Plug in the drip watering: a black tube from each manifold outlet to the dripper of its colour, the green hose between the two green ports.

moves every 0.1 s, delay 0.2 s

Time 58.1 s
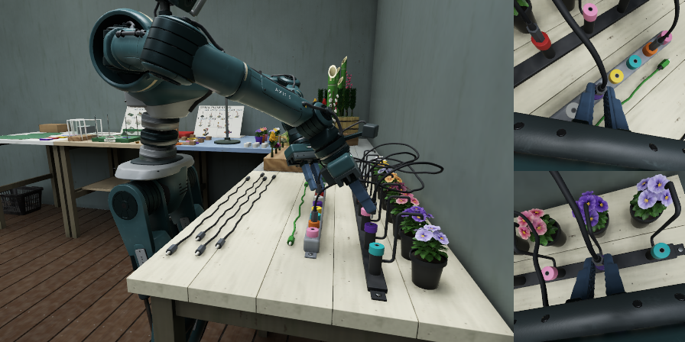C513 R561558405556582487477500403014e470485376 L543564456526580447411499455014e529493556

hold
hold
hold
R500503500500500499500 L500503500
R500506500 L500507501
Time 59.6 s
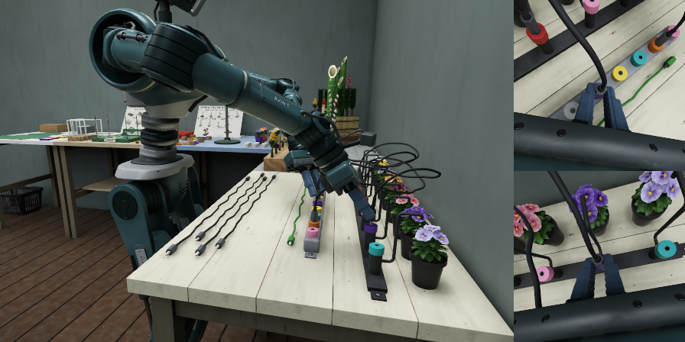C513 R561562405558581487477500403014e470488377 L543568457527580447411499454014e528496555

R498513499500500503500e504501503 L501511503502500501500
R497516499e504501503 L501513503503500502500
R496518498500500504500 L501515504
R496521498501500505500 L501518504504499502500
R495524498501500506500 L501520505
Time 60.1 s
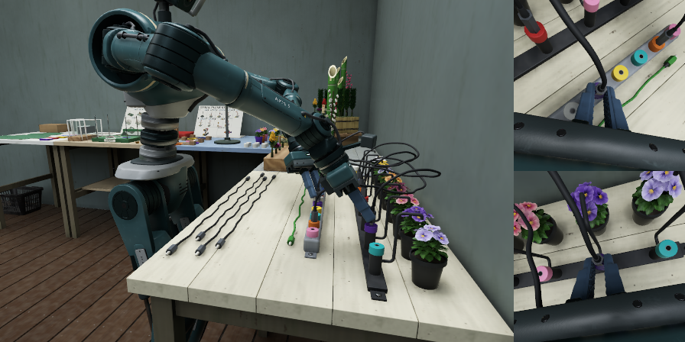C513 R561563405557581487477500403014e471488377 L543569457526580446411498455014e528497555

R495526498 L501522505505499503500
R495525498
hold
R495523497
hold
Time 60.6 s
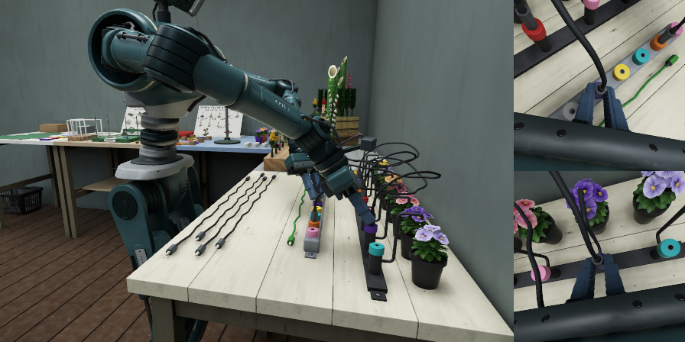C513 R561564405557581487478500403014e471488378 L543570457525580446411498455014e528498555

R495522497
R496519498 L501515504504499502500
R497515498500500504500 L501512503e500500497
R498510499500500503500 L501508502502500501500e501497498
R499505499500500501500 L500504501501500500500
R500501500 L500500500501500499500
R501498500500500500500 L500498499500500499500
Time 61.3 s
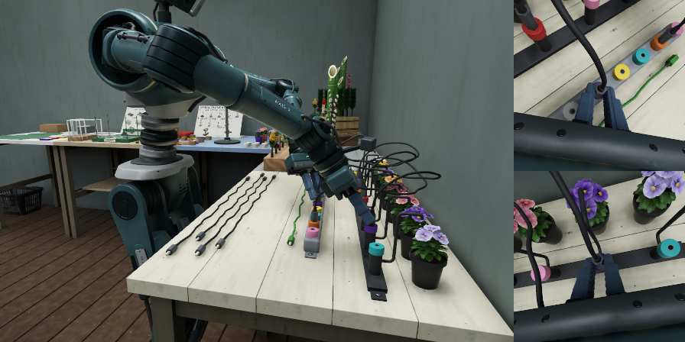C513 R561564405557581487478500402014e471488377 L543570457525581446411498455014e528497555

R501497500 L500497499
R501497500500500499500
hold
hold
R499499500500500500500 L499499500500500500500
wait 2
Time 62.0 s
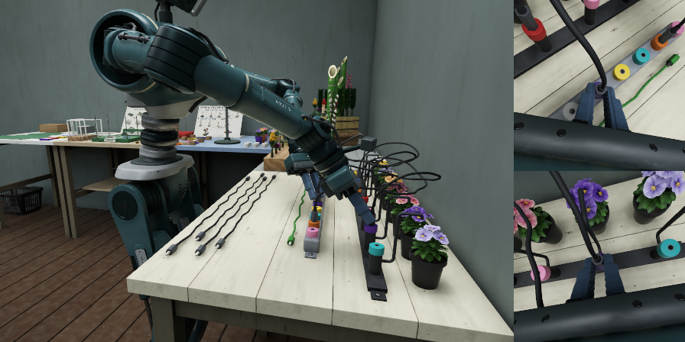C513 R561564405557581487478500402014e471488377 L543570457526581447411499455014e528497555

hold
R500499500500500500510 L500500500499500500510
R500499500500500500509 L500500500499500500509
hold
hold
L499501501
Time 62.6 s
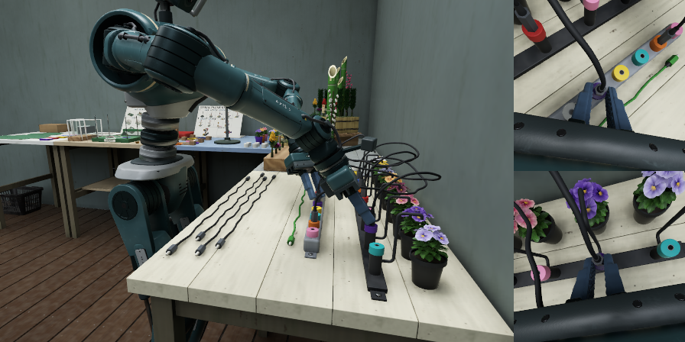C513 R561564405557581487478500402014e471488377 L543570456526581447411499455023e528497554

hold
hold
R499502500
R499501500 L500500501
R495487501500500499500 L498490505
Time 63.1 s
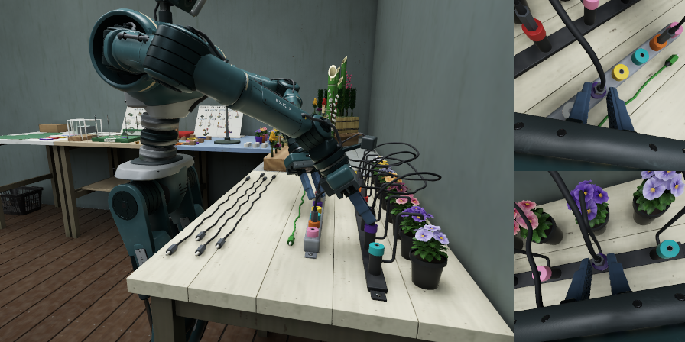C513 R562564405557581487478500402023e471488377 L543570456526581447411499455023e528497555

R491469503 L495477512
R486454504497496504500 L491467522503501500500
R481447505493491511500 L487465532507503500500
R475452507490487517500e498464497 L485472542514505501500e502462522
R468462508488484520500e501467501 L484484550520507503500e501461517
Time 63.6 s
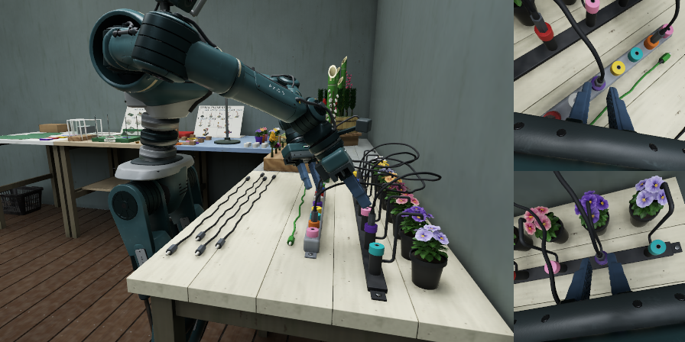C513 R558553406556582487480498402023e467483374 L540562462526581448411499455023e529492561

R463478510487482522500e504476504 L485494552524508503500e500467511
R461493511487482522500e506485505 L486501550525509503500e499475504
R462506511487483522500e510490508 L487505547526509503500e501480498
R464512510487483522500 L488506546526509503500e500484492
R466515509487483522500 L489506544526509503500
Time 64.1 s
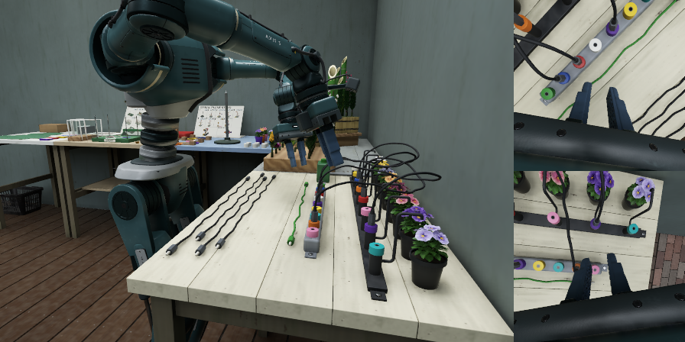C513 R541536410531593480513476404023e467468374 L533553486518595476406510468023e529474569

R466516509487483522500 L489506543527509503500
R467516509487483521500e521498516 L489506542527509503500
R467516509488483521500e521499517 L490506542526508503500
R467516510488482522500 L490506542526508503500
R466516510487483522500 L489506543525509503500
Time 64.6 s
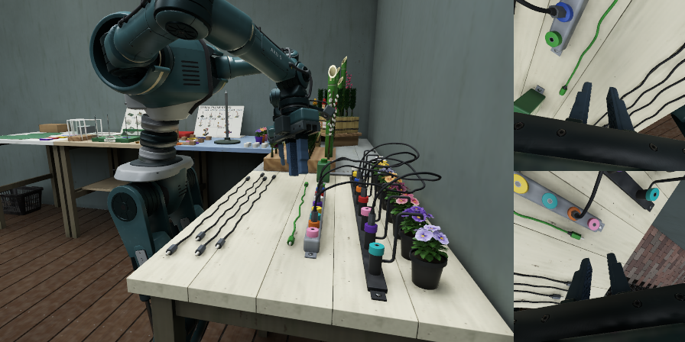C513 R522543415503593462552467422023e476467380 L526556509512597519402515490023e529468564

R465516510487483521500 L488506545525509503500
R464517510487483520500 L488507547525508503500
R460519510487483521500 L488509550525508503500
R458522511487483521500e522524532 L488511552524508503500
R459529508489485519500e518531532 L490517548519507502500
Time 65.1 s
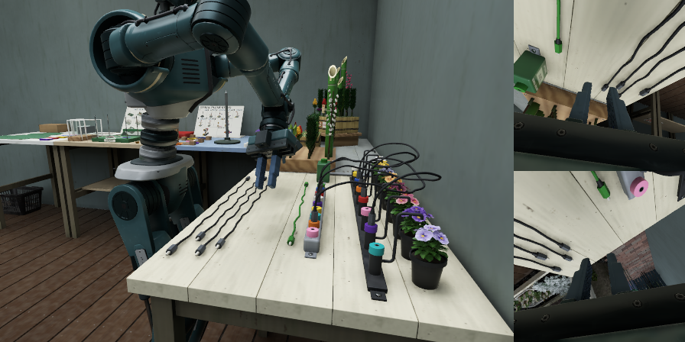C513 R502553421484576437587480454023e490475396 L520560535514577562401508512023e531471556

R461535504491487516500e512536528 L493524542513505501500e499531508
R472537496494491511500 L497528530507502500500e498532515
R488533491 L500527517503500500500e496531516
R496523492 L501518507e496522512
L501507502e498509506
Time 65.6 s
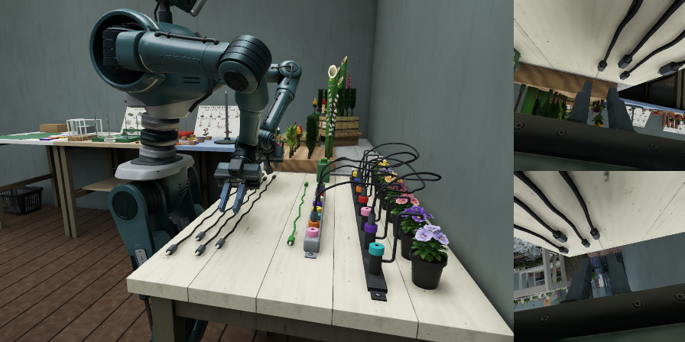C513 R484568422481559421597500477023e496489407 L516570556518559578403500522023e530482558

Le500500501
L500500500
hold
hold
R500503495 L501503504
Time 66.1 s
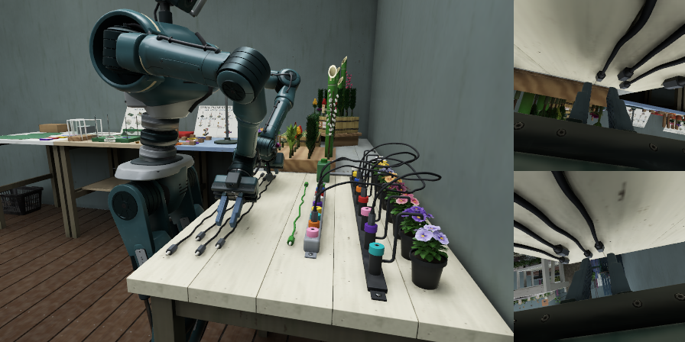C513 R483574420481559421597501477023e495492407 L516574558518558579402500522023e529488561

R498507490 L502507509500501500500e497508512
R497510487 L502510513e495512518
R497510487 L502511514499501500500e495509517
R497510487 L503510513e496506513
R497509489 L503508511500501500500e496506511
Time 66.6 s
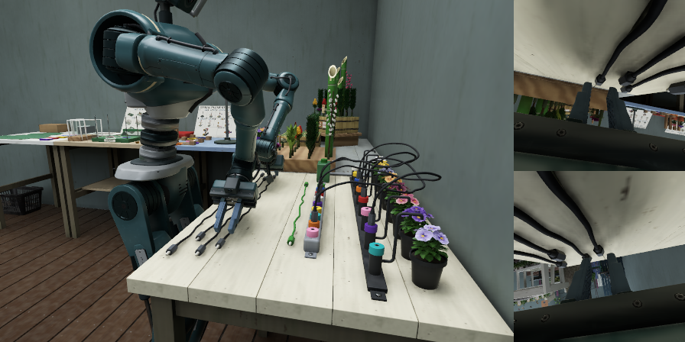C513 R482577416481559421597500477023e494493405 L517577562519558579403500523023e528491565

R498508491 L503507510e496506511
R498506492 L502506508e496506510
R498503495 L501504505
hold
hold
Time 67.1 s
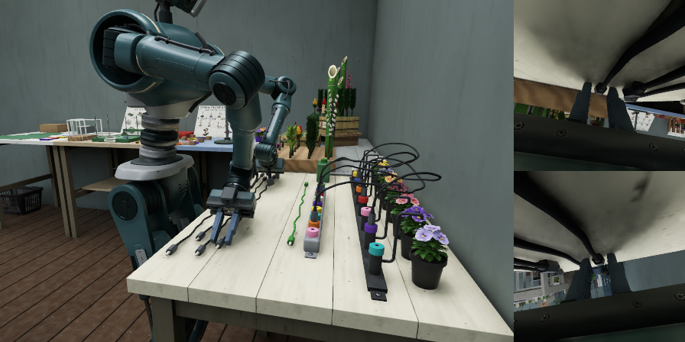C513 R481581411481559421597501477023e492494402 L518581567520559579403500524023e526494571

R501500500500500500477 L500500500500500500477
hold
hold
hold
hold
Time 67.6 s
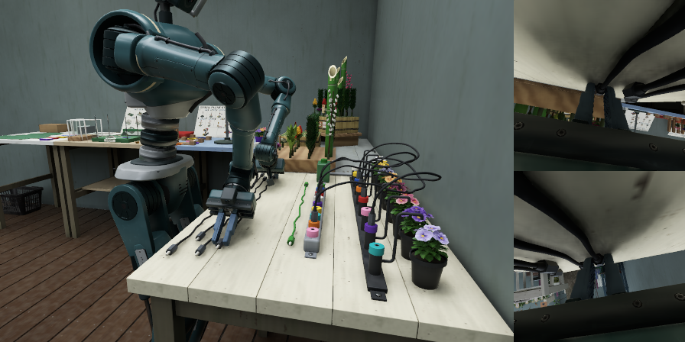C513 R481581411481559421597500477014e492494402 L518582567520559579403500524014e526494571

hold
R503483502 L504482497
R507464503501501499500 L508463494499499500500
R510449504503502497500 L512448491496497499500
R510444505505504496500 L512443490493495497500
R511440505508505494500 L513439489491494496500
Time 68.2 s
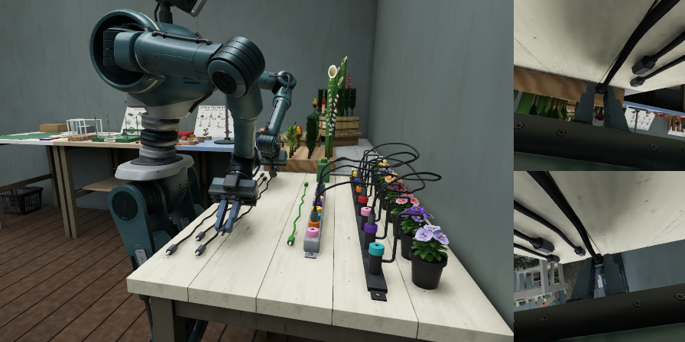C513 R483571412481560422597500476014e492489400 L520571566519560578403501523014e526489574

R512440504509505493500e480449477 L514439488489493496500e487457526
R513441504510506491500 L515439483487492495500e485459523
R514445504511507491500 L516442476486491494500e487466515
R516451502512507490500 L516448467485490494500e492473505
R518456501513507489500 L518452459484489494500e497471492
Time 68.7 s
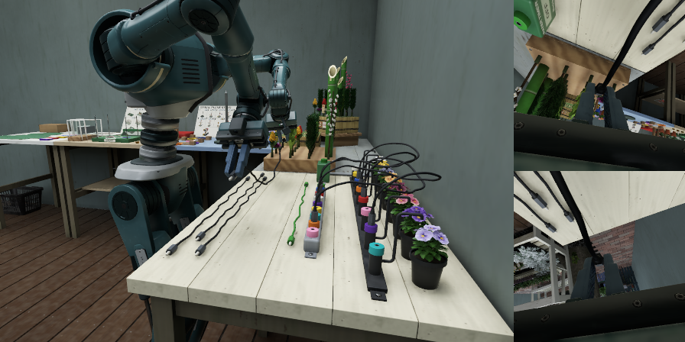C513 R489540414484574435594491467014e483464388 L528540558515574566401512510014e521466587

R518465500514508489500 L518460451483489494500e500469484
R518473499515509488500 L518467445482489493500e503476478
R519480498516509488500 L518474440481488492500e507487475
R518485497516509487500 L518479437480488492500e508492474
R519490496516509486500 L517484435479488492500e508494472
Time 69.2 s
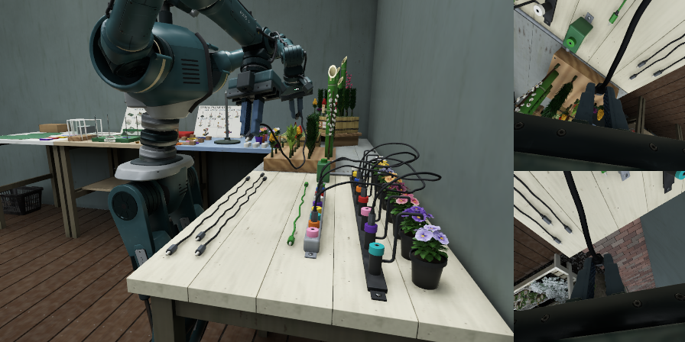C513 R498520415493591458585484451014e465453376 L538517533514589544404523484014e519451583

R518494496516509486500 L517488434479487492500e508497471
R518495496517509487500 L517490433479487492500e510504471
R519495497517509487500 L518490432478487492500
R518496497516509487500 L518492432479488492500
R518497497515508487500 L518493433480488492500
